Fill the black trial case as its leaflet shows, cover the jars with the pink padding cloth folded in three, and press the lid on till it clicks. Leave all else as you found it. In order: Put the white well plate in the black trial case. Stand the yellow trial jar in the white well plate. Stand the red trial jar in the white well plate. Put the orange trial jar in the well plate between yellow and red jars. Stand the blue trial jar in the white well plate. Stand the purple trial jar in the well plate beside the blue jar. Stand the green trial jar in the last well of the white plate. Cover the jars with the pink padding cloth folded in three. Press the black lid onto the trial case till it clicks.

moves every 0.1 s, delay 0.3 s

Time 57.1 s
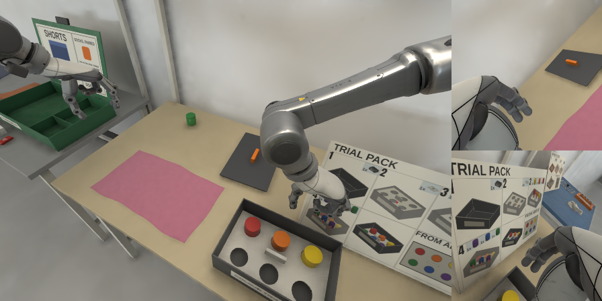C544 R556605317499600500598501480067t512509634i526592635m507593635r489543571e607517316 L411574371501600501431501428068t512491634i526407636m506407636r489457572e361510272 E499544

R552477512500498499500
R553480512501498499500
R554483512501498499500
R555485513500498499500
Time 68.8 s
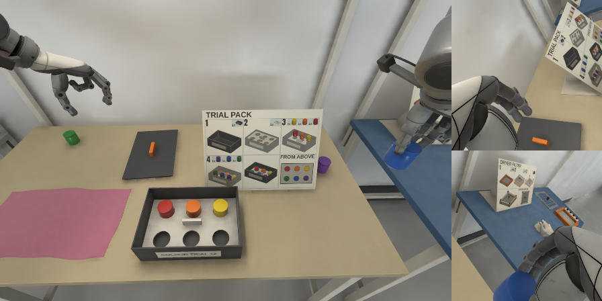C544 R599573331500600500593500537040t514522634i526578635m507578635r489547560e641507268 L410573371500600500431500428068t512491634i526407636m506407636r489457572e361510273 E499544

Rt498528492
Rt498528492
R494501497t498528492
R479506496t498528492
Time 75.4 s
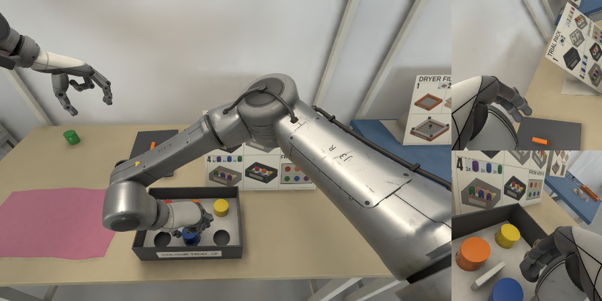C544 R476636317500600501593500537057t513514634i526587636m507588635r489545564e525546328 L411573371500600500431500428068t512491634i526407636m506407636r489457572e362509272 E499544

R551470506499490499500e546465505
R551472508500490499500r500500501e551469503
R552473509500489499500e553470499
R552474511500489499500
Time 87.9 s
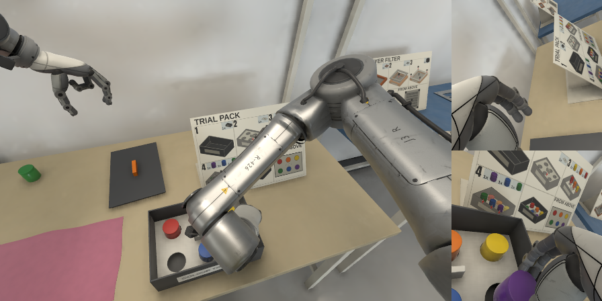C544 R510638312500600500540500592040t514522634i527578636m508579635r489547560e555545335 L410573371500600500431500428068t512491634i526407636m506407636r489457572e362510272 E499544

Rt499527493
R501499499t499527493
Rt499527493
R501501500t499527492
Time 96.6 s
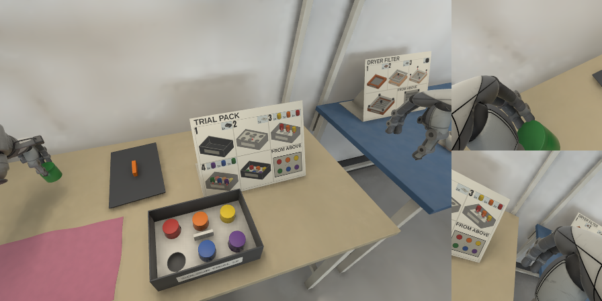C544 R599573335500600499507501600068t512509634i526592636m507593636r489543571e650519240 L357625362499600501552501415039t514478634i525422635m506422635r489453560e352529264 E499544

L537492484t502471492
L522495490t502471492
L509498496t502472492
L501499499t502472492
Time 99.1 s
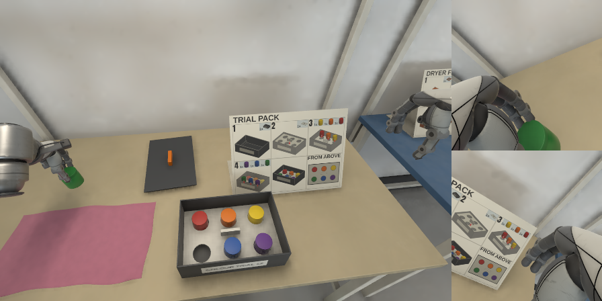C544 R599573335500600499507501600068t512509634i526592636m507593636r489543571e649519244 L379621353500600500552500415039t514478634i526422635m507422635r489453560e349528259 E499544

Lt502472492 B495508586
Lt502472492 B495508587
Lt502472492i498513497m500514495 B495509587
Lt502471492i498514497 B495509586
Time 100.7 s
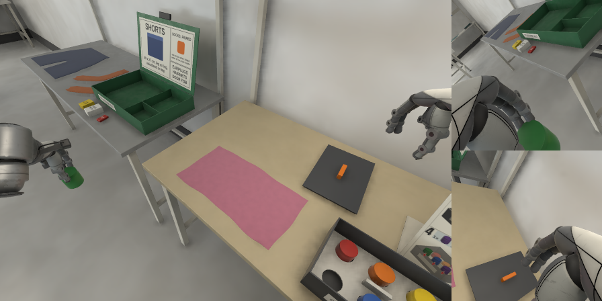C544 R599573335500600499507501600068t512509634i526592636m507593636r489543571e650518241 L379621353500600500552500415039t514478634i526422635m507422635r489453560e351528261 E499544

Lt501472492
Lt501472492
Lt501472492
Lt501472492
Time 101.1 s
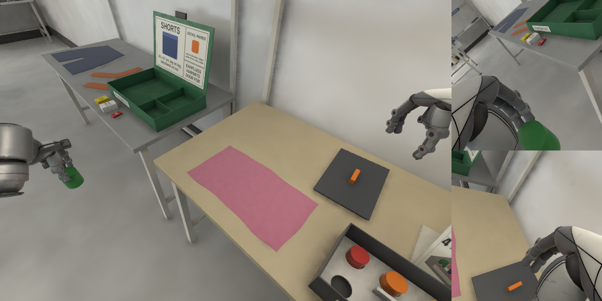C544 R599573335500600499507501600068t512509634i526592636m507593636r489543571e650518240 L379621353500600500552500415039t514478634i526422635m507422635r489453560e351528263 E499544

Lt501472492
Lt501472492
Lt501472492
Lt501472492
Lt501472492
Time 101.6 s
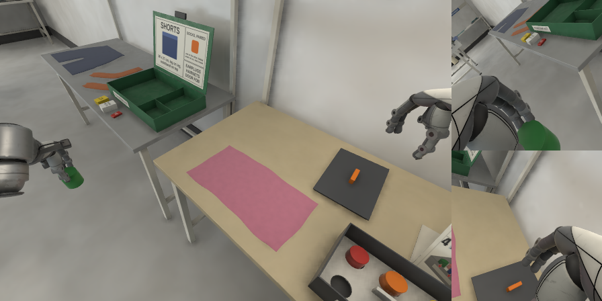C544 R599573335500600499507501600068t512509634i526592636m507593636r489543571e650519240 L379621353500600500552500415039t514478634i526422635m507422635r489453560e351528263 E499544

Lt501472492 E498501
Lt501472492 E482506
Lt501472492 E457515
Lt501472492 E433522
Lt501472492 E427524
Lt501472492 E444519
Lt501472492
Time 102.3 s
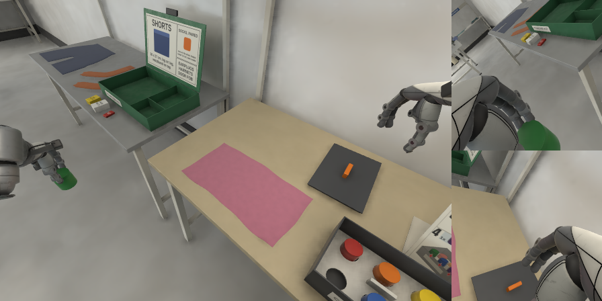C546 R589572344500600499498501600068t512509634i526592636m507593636r489543571e648518254 L368620342500600500560500420039t514478634i526422635m507422635r489453560e349528250 E493546

Lt501472492
Lt501472492
Lt501472492
Lt501472492
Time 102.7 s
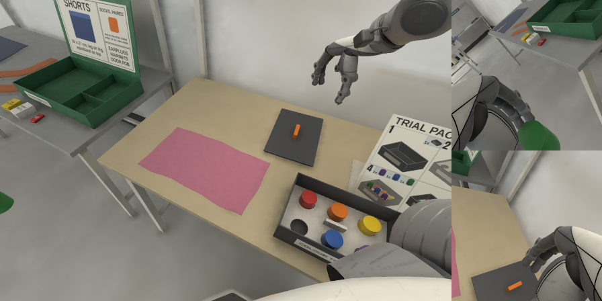C550 R561571362500600500476501597068t512509634i526592636m507593636r489543571e639516288 L346618311500600500576500435039t514478634i526422635m507422635r489453560e348526216 E480550

Lt501472492
L501499500t501472492
L512498506500503500500t501472492
L526497514500506500500t501472492
L539496521500509500500t501472492
L545495525500511500500t501472492
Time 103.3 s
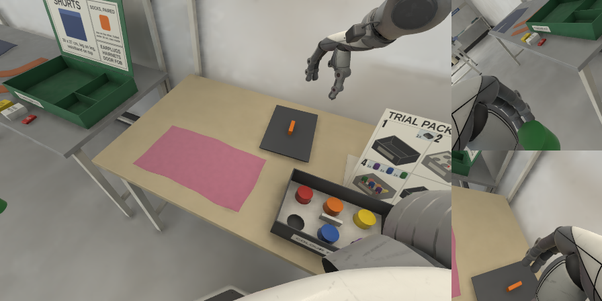C550 R560571363500600500475501597068t512509634i526592636m507593636r489543571e638516289 L346618310500600500576500436039t514478634i526422635m507422635r489453560e348526216 E480550

L550494525500513500500t501472492e502501533
L551495524500514500500t501472492e503500534
L552495522500514500500t501472492e503502533
L551495521500514499500t501472492e505503534
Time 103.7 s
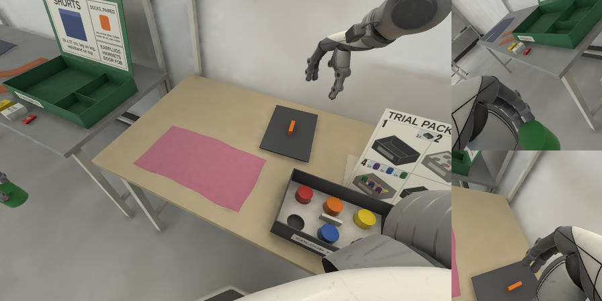C550 R560571363500600500475501597068t512509634i526592636m507593636r489543571e638516289 L362617319500600500567500426039t514478634i526422635m507422635r489453560e348527227 E480550

L552495520501515499500t501472492e506502533
L552496519501515500500t501472492e507502534
L553496517500516500500t501472492e509503535
L554496516500516500500t501472492e511502537
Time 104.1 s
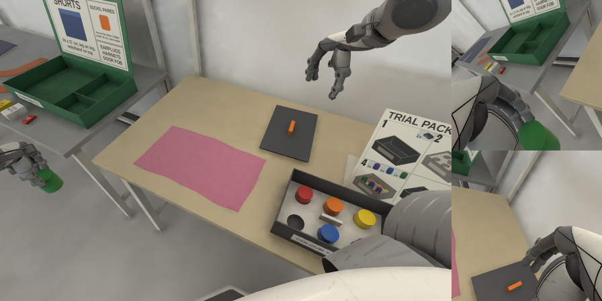C550 R560571362500600500475501597068t512509634i526592636m507593636r489543571e638516289 L383615328500600500551500414039t514478634i526422635m507422635r489453560e350528240 E480550

L555496514500516499500t501472492e513502536
L555496512500516499500t501472492e514502535
L555497510500516499500t501472492e516502535
L555496508501517500500t501472492e519501536
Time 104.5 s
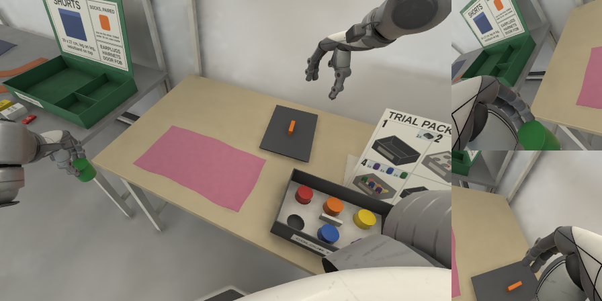C550 R560571362500600500475501597068t512509634i526592636m507593636r489543571e638516289 L405614336499600500530500405039t514478634i526422635m507422635r489453560e354529255 E480550

L555497506501517500500t501472492e520502535
L555497505500517499500t501472492e520502533
L556497503500517499500t500472492e524502534
L556497501500517499500t500472492e526502533
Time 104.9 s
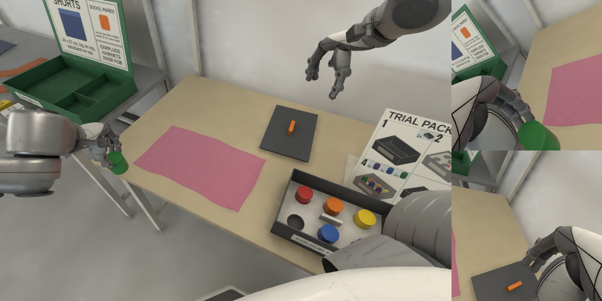C550 R560571362500600500475501597068t512509634i526592636m507593636r489543571e638516288 L427613340499600500507500400039t514478634i526422635m507422635r489453560e362529269 E480550

L556498498500517499500t500472492e525502531
L555498496500517499500t500472492e528502530
L555498495501517499500t500472492e529501529
L555499493501517499500t500472492
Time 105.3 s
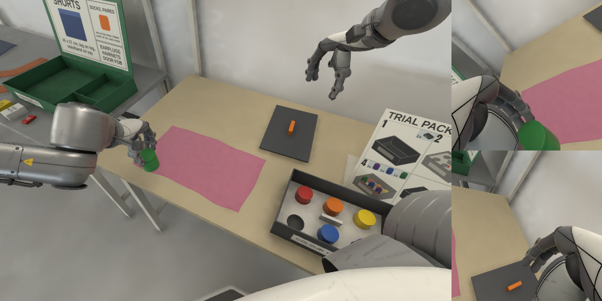C550 R560571362500600499475501597068t512509634i526592636m507593636r489543571e638516288 L450612341499600500483500401039t514478634i526422635m507422635r489453560e372529282 E480550

L555499491500517499500t500472492
L554500489500516500500t500472492
L554500487500516500500t500472492e536501525
L554500486501517499500t500472492e538501523
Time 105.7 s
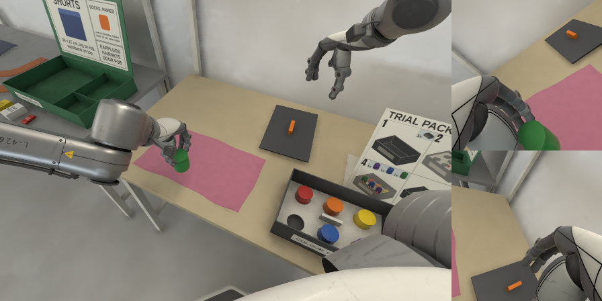C550 R560571362500600499475501597068t512509634i526592636m507593636r489543571e638516288 L473612339500600500460500408039t514478634i526422635m507422635r489453560e384530294 E480550

L554501484501517499500t500472492
L553502482500516499500t500472492
L553503480500515499500t500472492
L552504480500515499500t500472492e543504516
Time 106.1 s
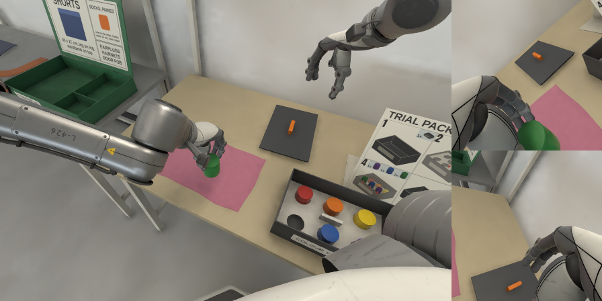C550 R560571362500600499475501597068t512509634i526592636m507593636r489543571e638516288 L496613335499600500440500420039t514478634i526422635m507422635r489453560e400530304 E480550

L551505478500515499500t500472492
L550506477500515499500t500472492m500514495
L550507475500515499500t500472492
L548509474501514499500t500472492
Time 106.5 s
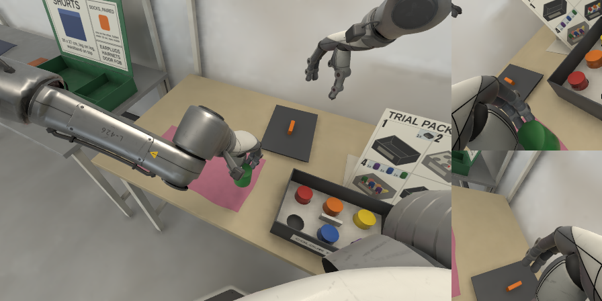C550 R559570362500600499475501597068t512509634i526592636m507593636r489543571e638516288 L518614327499600500424499435039t514478634i526422635m507422635r489453560e417531311 E480550

L547513473501513499500t500472492e547511506
L545517474500513499500t500472492e545515504
L538524476500512500500t500472492e540522502
L529531481500510499500t500472492e531529500
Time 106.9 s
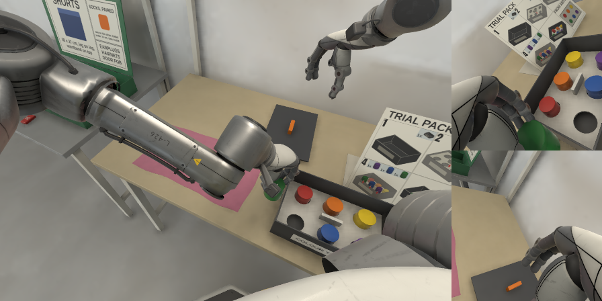C550 R559570362500600499475501597068t512509634i526592636m507593636r489543571e637516288 L538618317500600500412500452039t514478634i526422635m507422635r489453560e436534314 E480550

L517533488500507499500t500472492e517537500
Re500501501 L505529495t500472492e502541499
L499518499t500472492e496530499
L498506499t500472492e497512499
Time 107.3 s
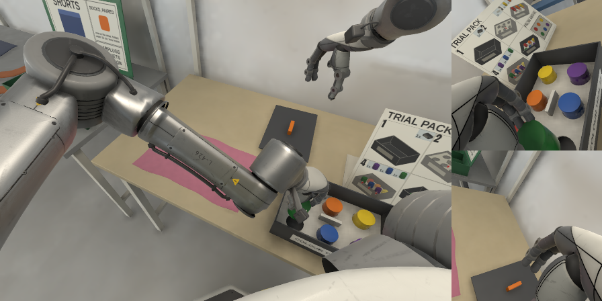C550 R559571362500600499475501597068t512509634i526592636m507593636r489543571e637517289 L553629309499600500406499467039t514478634i526422635m507422635r489453560e448545315 E480550

Lt500472492e500507499
L500499499t500472492
Lt500472492
Lt500472492
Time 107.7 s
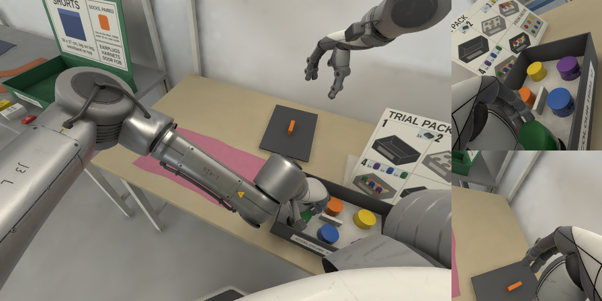C550 R559571362500600499475501597068t512509634i526592636m507593636r489543571e637516289 L553636308500600500405500468039t514478634i526422635m507422635r489453560e448553314 E480550

L498505500t500472492e499508500
L498512500t500472492e496522498
L498517500t500472492e494535495
L499517499501500500500t500472492e494536493
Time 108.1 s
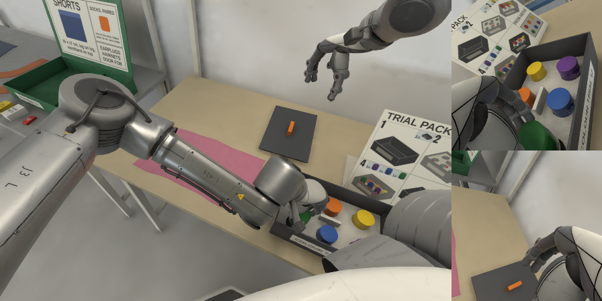C550 R559572362500600499475501597068t512509634i526592636m507593636r489543571e637517289 L553637308500600500405500468039t514478634i526422635m507422635r489453560e447556314 E480550

L499517498t500472492e496532493
L499514499t500471492e498522495
L500508499t500471492e498516496
L500505499t500471492e498514496
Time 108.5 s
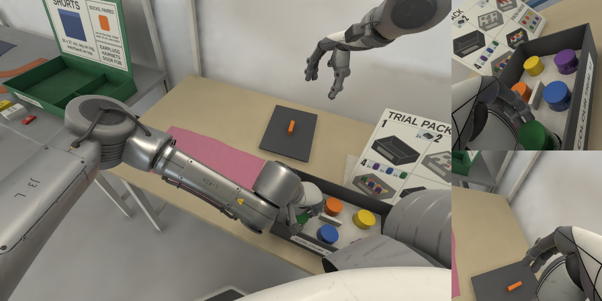C550 R559571362500600500475500597068t512509634i526592636m507593636r489543571e637516289 L553643309500600500405500468039t514478634i526422635m507422635r489453560e444568312 E480550

Lt500471492e499510497
Lt500471492
Lt500471492m500515495
Lt500471492
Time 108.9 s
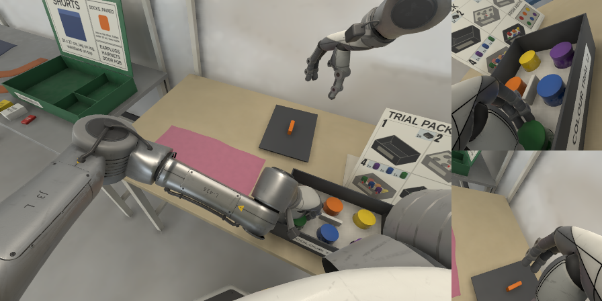C550 R559571362500600499475501597068t512509634i526592636m507593636r489543571e637516289 L553647309500600500405500468039t514478634i526422635m507422635r489453560e443574310 E480550

R499500499t500502500m500499500 Lt500475494i498513497m500513496
R490507502500499500500t501505500i500496500m500495500 Lt500489498i499505499m500505499
R479517507500497500500t501505500 L499499499t500500499i500499500m499500500e499506498
R469526511500496500500t501505500i500496500m500495500 L499498499t500501500m500499500e498506498
R463531514500495500500t501504501i500495500m500495500 L498496499i500499500
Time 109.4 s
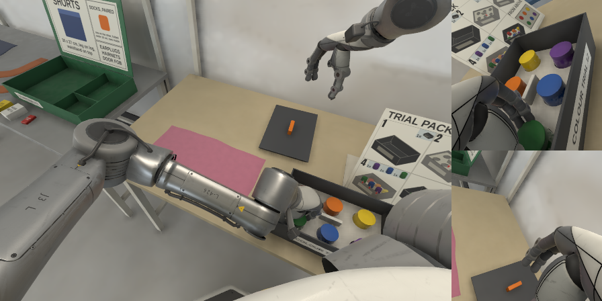C550 R559571362500600500475500597066t512510634i526592636m507592636r489543571e637516290 L553647309500600500405500468040t514478634i526422635m507422635r489453560e443574310 E480550

R460533514501494500500t500499500i500499500m500499500 L499489499i500499500m500499500
R461534514501494500500t500507499i499496499m500496499r500500499 L500481499t500501500i500498500m500498500
R461534514501494500500t500500499i500499500m500499500r499500500 L499471498500499500500t499504500i500496500m500495500r500501502
R461534514501494501500t500501500m500499500 L497463499500497500500t500503500m500496500r500502506
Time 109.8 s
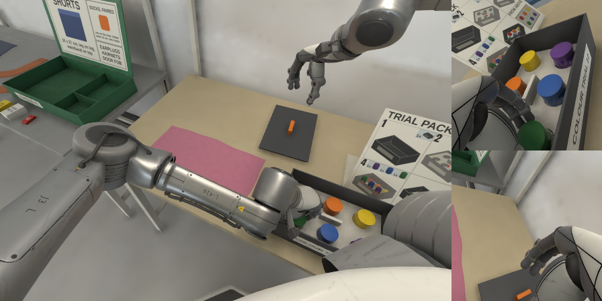C550 R546582368500600499469501595054t513516634i526586636m507585636r489543571e627511306 L553646309500600500405500468044t513481634i526421635m507420635r489453560e443575310 E480550

R460534514501494501500i500499500 L485465505500491500500t500501500m500499500r500503507
R460535514501493501500t500501501r501500500 L470473513500485500500r500502507
R459535514501493500500i500499500 L460485518500481500500t500499500r500501505
R459534515501493500500 L458494518500480500500e466503496
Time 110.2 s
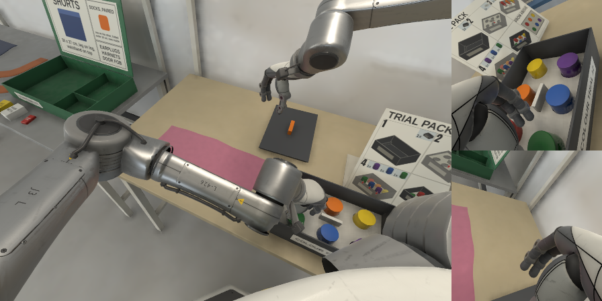C550 R531597374500600499461501592051t513517634i526585636m507584635r489543571e613511324 L552634309500600500406500465051t513483634i526417635m507416636r489455565e440567312 E480550

R460534515501493501500 L459501517500479500500e469506494
R461533515501493501500 L461503517500479501500e471508493
R462534515501493501500 L462505516500480501500e473512491
R461534515501493501500 L462506516500480501500e475511491
